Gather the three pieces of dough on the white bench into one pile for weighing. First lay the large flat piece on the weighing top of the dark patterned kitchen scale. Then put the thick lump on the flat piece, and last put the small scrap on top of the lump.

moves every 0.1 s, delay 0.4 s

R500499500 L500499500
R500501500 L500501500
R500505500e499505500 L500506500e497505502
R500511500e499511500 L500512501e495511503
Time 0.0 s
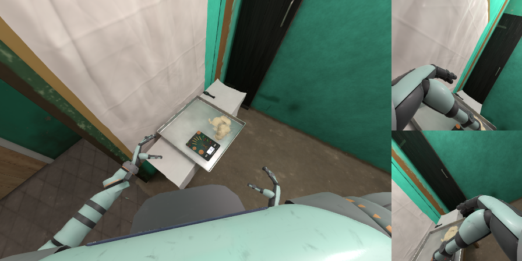C558 R565642282437515576577500564081t513490603i518589604m503590605e611586199 L460638312590518539536520409081t513510603i518411604m503411605e405613210

R500517500e499516500 L500517501e495517502
R499521501499500500500e498519501 L499521501e496519502
R499525501e497521503 L499526500499500500500e497520503
R500522500e498520503 L500523500e497520502
R500520500e499519503 L500521500e497520502
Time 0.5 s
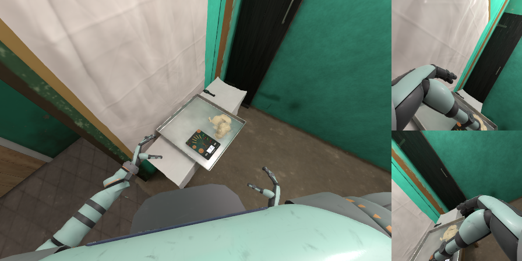C559 R565642280437515576577500564081t513490603i518589604m503590605e611586198 L461638310590518539536520409081t513510603i518411604m503411605e404612209

R500520500e499518503 L500520500e497520502
R500519500e499518503 L500519500e497520502
R500519500e499518503 L500519500e497520502
R500518500e499517503 L500519500e498520501
R500518500e499517503 L500518500e498520501
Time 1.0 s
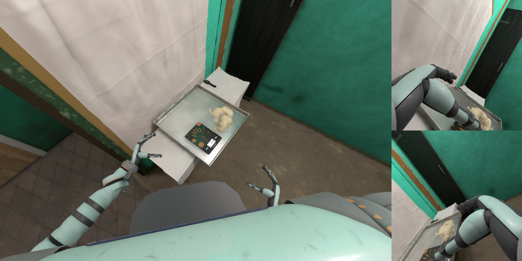C562 R566642274437516576577500564081t513490603i518589604m503590605e611584194 L462639304590519539536520409081t513510603i518411604m503411605e403610205

R500519500e499517504 L500518500e497520501
R500519500e499517504 L500519500e497520502
R500518500e499516504 L500518500e497520502
R500518500e499516504 L500518500e497520501
R500519500e499517504 L500519500e497521501
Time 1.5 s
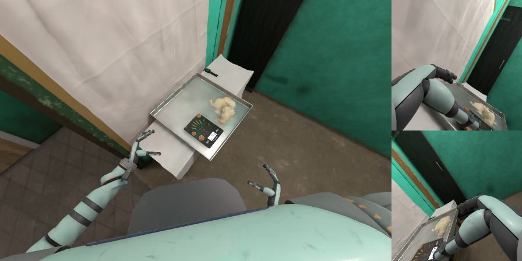C565 R567640268437516576577500564081t513490603i518589604m503590605e611579189 L463637299590519539536520409081t513510603i518411604m503411605e403607200

R500519500e499517505 L500518500e497521502
R500517500e499517505 L500517500e496520502
R500513500e499514504 L500512500e495519501
R500508500501500500500e500510502 L500507500501500500500e496515500
L500501499e497507500
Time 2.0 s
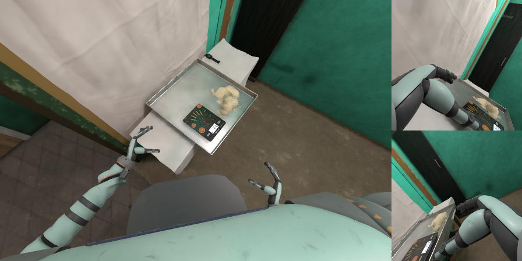C568 R569636260437516576577500564081t513490603i518589604m503590605e612575184 L464633291590519539535520409081t513510603i518411604m503411605e402604193

L500498499
hold
L500500499
hold
R500500501t500502501i500498501m500498500
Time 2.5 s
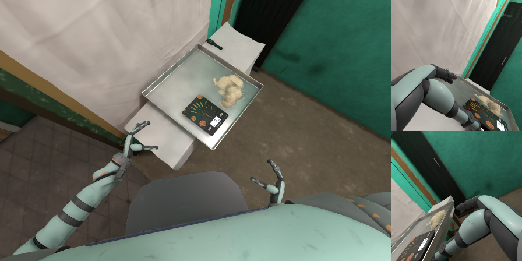C571 R570631255437516576577500564081t513490603i518589604m503590605e613569179 L465627286590519539535520409081t513510603i518411604m503411605e401601188

R499499511499498498500t500507501i500493501m500492500
R497499524499496497500t500511501i500489501m500488500
R496499538498494495500t500512500i500488500m500488500
R495498549497492494500t500504501i500499500m500499500
R494498553497491493500t501518500i500489501m500494500
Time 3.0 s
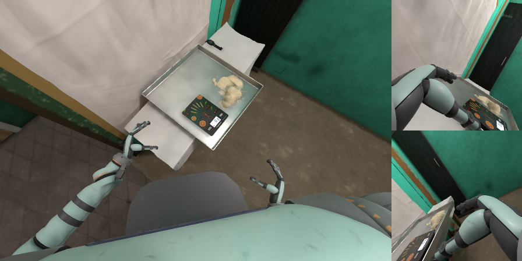C571 R569631258437517575576499564081t513492604i518586605m503587605e613570181 L465627286590518539535520409081t513510603i518411604m503411605e401601189

R494498554497491493500t500504500i500496500m500496500
R494498555497491493500t500513499i500492500m500495500
R495498554497491492500t499495499i500504499m500499500
R495497554496491492500i500502500e507516539
R494497554496491493500e510512549
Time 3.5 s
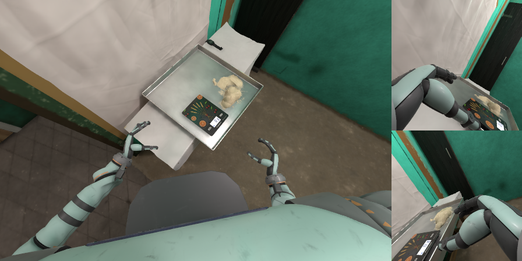C571 R566632280429526566567495574054t513508605i518573606m503576605e617576190 L465628286590518539535520409081t513510603i518411604m503411605e401601188

R494498554497491493500t500497500e513504559
R494498554497492493500
R494498554497492492500
R494499554496491492500
R494498554496491492500
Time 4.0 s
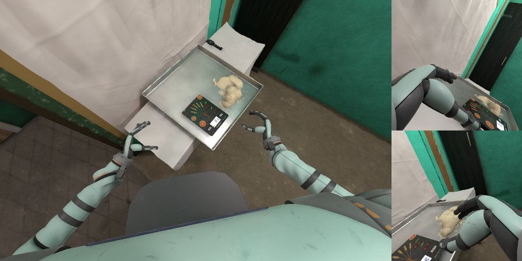C571 R562631310423539551552492585054t512506604i518573606m503574605e622585212 L465628286590518539535520409081t513510603i518411604m503411605e401601188

R495497554497492493500
R495498554497492493500
R494501554497491492500
R494507550497491492500
R494514545497492493500
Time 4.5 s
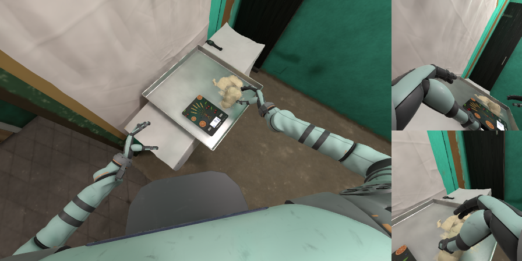C571 R558632340422552535535490593055t512505604i518573606m503574605e625580248 L465628286590518539535520409081t513510603i518411604m503411605e401601188

R495522537498494494500
R496529528499496496500
R497526517499498497500
R498520509499499498500
R499510504
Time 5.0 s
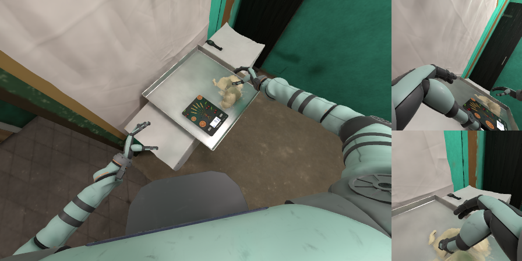C571 R555637367425563520519492598055t512505604i518573606m503574605e613578275 L465628286590518539535520409081t513510603i518411604m503411605e401601188

hold
hold
hold
hold
hold
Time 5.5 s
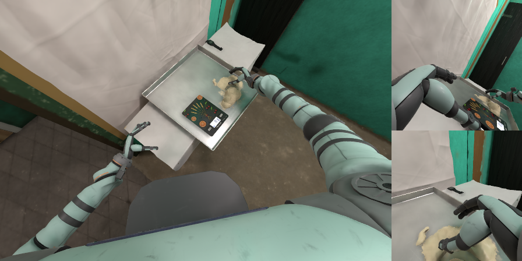C571 R554648374426566516515493599055t512505604i518573606m503574605e597589280 L465628286590518539535520409081t513510603i518411604m503411605e401601188

R500498498
R500497498
R500497498
hold
hold
hold
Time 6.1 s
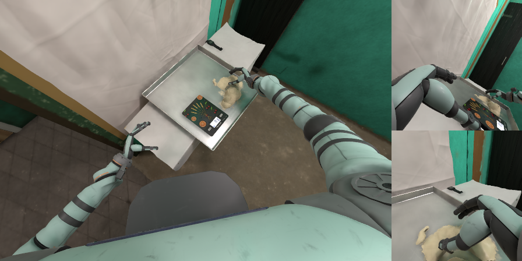C571 R554648374427566516515493599055t512505604i518573606m503574605e598589280 L465628286590518539535520409081t513510603i518411604m503411605e401601188

R500499501
R500501502
R500502503
R500503503
R501503503
R501502502
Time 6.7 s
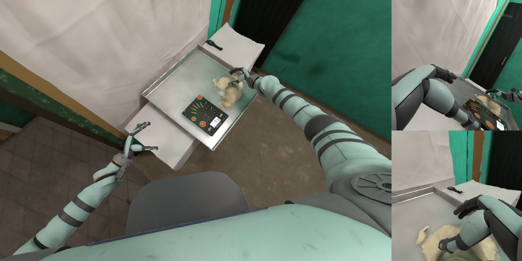C571 R554648374427566516515493599055t512505604i518573606m503574605e598589280 L465628286590518539535520409081t513510603i518411604m503411605e401601188

R501502501
R500503499
R499504499
R500504499
R500504499
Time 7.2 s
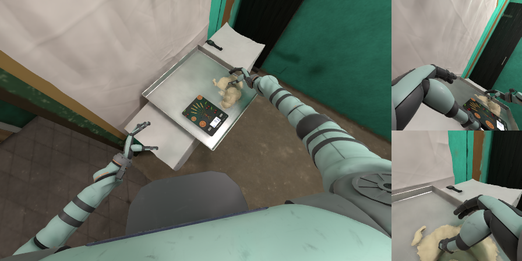C571 R555651376426566516515493599055t512505604i518573606m503574605e593591282 L465628286590518539535520409081t513510603i518411604m503411605e401601188

R500504499
R500503499
R500503499
R500503499
R499502499m500499500
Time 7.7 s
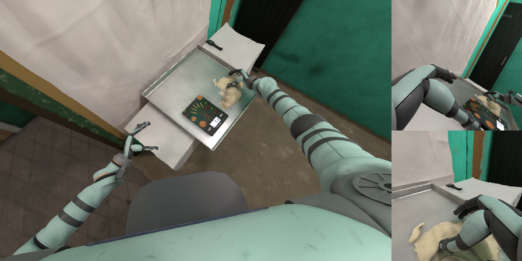C571 R555654376426566516515493599055t512505604i518573606m503574605e589593283 L465628286590518539535520409081t513510603i518411604m503411605e401601188

R499501499
R500502498
R500503498
R500498499500500500500
Rm498499500
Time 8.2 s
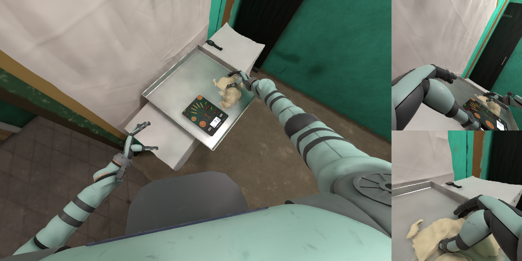C571 R555656377426566516515492599055t512505604i518573606m504574605e586593284 L465628286590518539535520409081t513510603i518411604m503411605e401601188

Rm498499500
hold
hold
hold
R500499498499500499500t500502500i500501499m499498500
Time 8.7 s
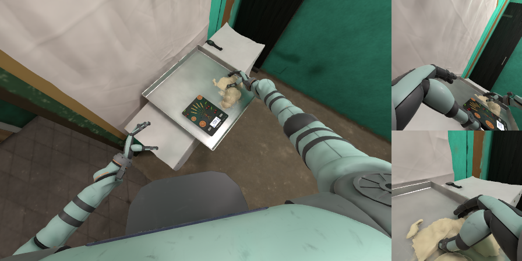C571 R555656377426566516515492599055t513505605i518573606m504573605e586594284 L465628286590518539535520409081t513510603i518411604m503411605e401601188

R500499498498500499500t500507500i500495499m500493500
Rt500512500i500490500m500488500
R500499499500500500500t500512500i500488500
R500499499501499500500t500511500i500488500m499488500
Rt500510500i500488500m499488500
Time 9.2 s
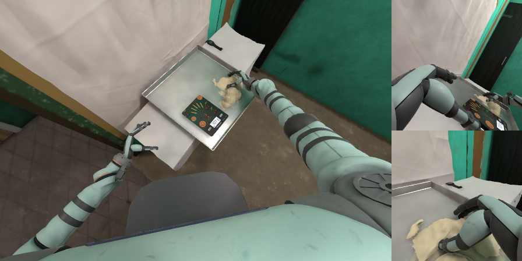C571 R555656377427566516515493599054t513506605i518573605m504573605e586593284 L465628286590518539535520409081t513510603i518411604m503411605e401601188

R500500498500499500500t500511500i500488500m499487500
R500500498501499499500t500512499i500495500m500486499
R499501498501499499500t500506500i500494500m500490499
R499501498501499500500t500507499m500492498
R500501497501498500500t500505498i500497499m499496498
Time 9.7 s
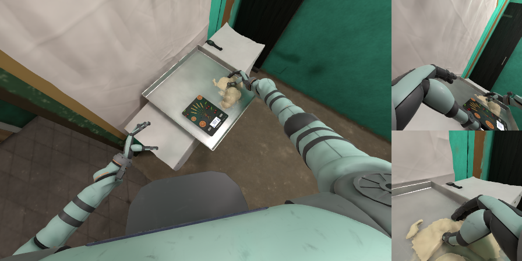C571 R555656377427566516514492599028t513519605i518557605m504563606e586593284 L465628286590518539535520409081t513510603i518411604m503411605e401601188

R500501497501498500500t500510497i500495498m499494498
R500500498501498499500t500513496i499492497m499492498
R500500498502498499500t500513497
R500501498502498499500t500511497m500493498
R500501498502497499500
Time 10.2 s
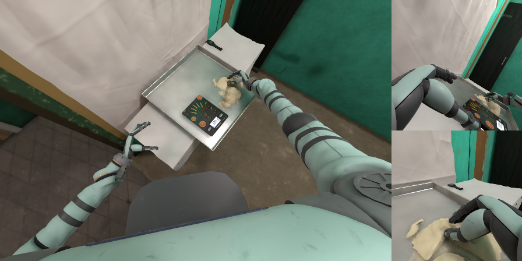C571 R555656377427566516511489599014t514525605i518549606m504555606e584594284 L465628286590518539535520409081t513510603i518411604m503411605e401601188

R500500498503497499500
R500500498504496499500
R501500498505496499500
R499500497504496499500e484490514
R498499496t499508497e492495507
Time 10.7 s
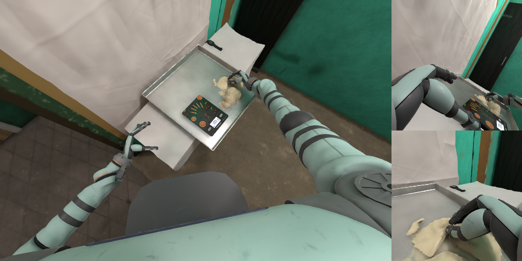C571 R555656377427567515507484599005t514531604i517546604m503553606e582593286 L465628286590518539535520409081t513510603i518411604m503411605e401601188

hold
R499499496501499500500i500495498
hold
hold
hold
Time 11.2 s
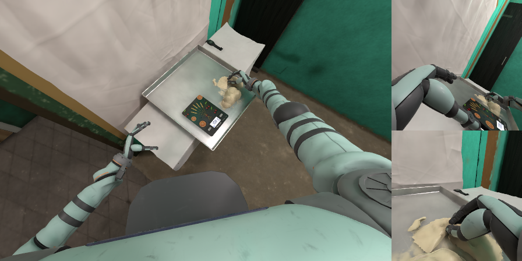C571 R555656376427566516500478597004t515532604i517546604m503551605e576590291 L465628286590518539535520409081t513510603i518411604m503411605e401601188

R500492498
R500485498
R499481497
R500479497
R499476497
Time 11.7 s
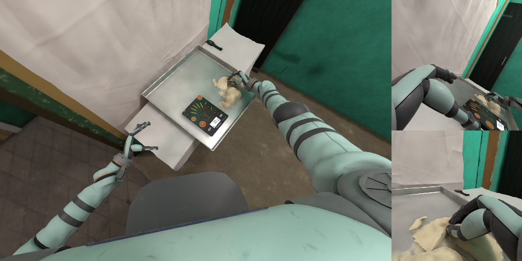C571 R554656376427566516500477597003t515532603i517546604m503551605e579592288 L465628286590518539535520409081t513510603i518411604m503411605e401601188

R498473497
R497469495
R496467494m500497499
R496473495
R498483496
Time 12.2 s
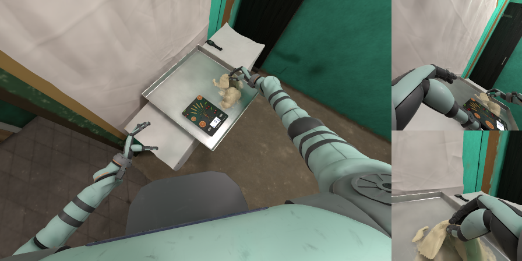C571 R554647375427567515499477597003t514532603i517546604m503550605e590594280 L465628286590518539535520409081t513510603i518411604m503411605e401601188

R498491497
R499495499
hold
R500498499
hold
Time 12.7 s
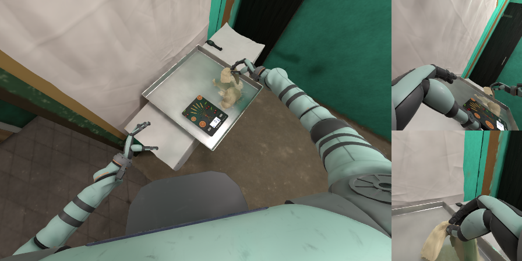C571 R552634373427566516500477597003t514532603i517545604m503550605e603588277 L465628286590518539535520409081t513510603i518411604m503411605e401601188

hold
hold
R494496491502501499500
R487493480503502498500
R479488470505503498500
R472486462507503499500
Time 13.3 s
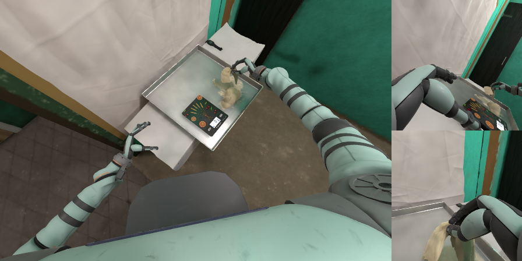C571 R552633373427566515499477597003t514532603i517545604m503550605e603588277 L465628286590518539535520409081t513510603i518411604m503411605e401601188

R470488457507504499500
R471490457505505499500e509477507
R472493459500510501500e502494502
R472495460494516504500
R473497460491519505500
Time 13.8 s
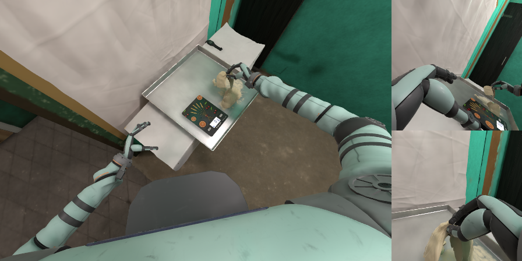C571 R542629359430566525504468595002t513532603i517545604m503550605e615573277 L465628286590518539535520409081t513510603i518411604m503411605e401601188

R474500461490520505500
R476504465490519505500
R480509472491517505500
R487516482495510503500
R492522491498504501500
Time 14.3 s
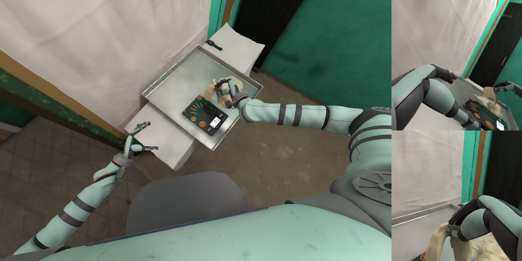C571 R527627337435566539530475592002t513533603i517545604m503550605e612577278 L465628286590518539535520409081t513510603i518411604m503411605e401601188

R493521498t500506498i500496499
R492519502t500503500i500498500m500499500
R491518503t500504499
R492517503t500506498i500496499m500498499
R496516501t500507498m500496499
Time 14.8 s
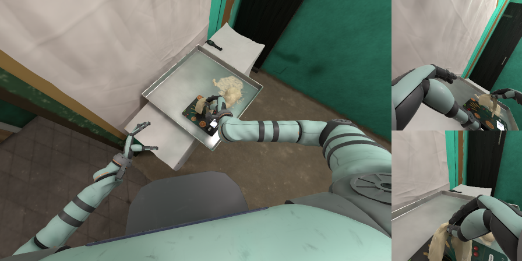C571 R519636327440567544549487586002t513533603i517545604m503549605e603590276 L465628286590518539535520409081t513510603i518411604m503411605e401601188

R500515500i500495498
R501513499t500506498i499496498m501497499
R502509499t500502499i500498499m501499499
R501505499
R500502499i500498500m500499500
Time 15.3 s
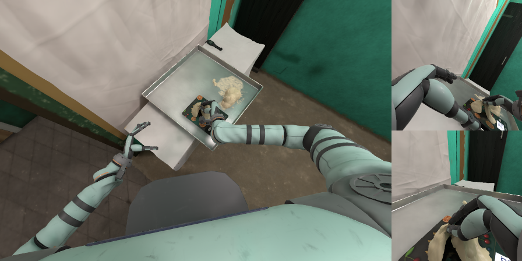C571 R516645328440567545549487586002t513532604i518545605m503549605e598594275 L465628286590518539535520409081t513510603i518411604m503411605e401601188

Rt499499500i500502500m500502500
Rt499492501i500510501m500507501
R501499499t499487500i500515500m500510500
Rt499487500m500509500
Rt500492500
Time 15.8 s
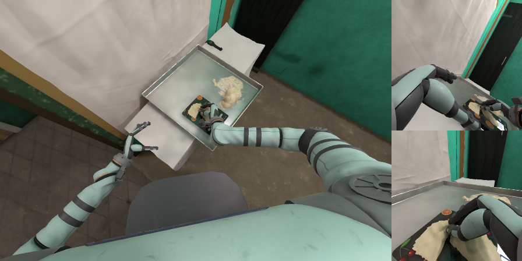C571 R516650328440567544549487586003t514532604i518545605m504549605e596596273 L465628286590518539535520409081t513510603i518411604m503411605e401601188

hold
hold
hold
hold
R501492499t500495500i500506500m500505500
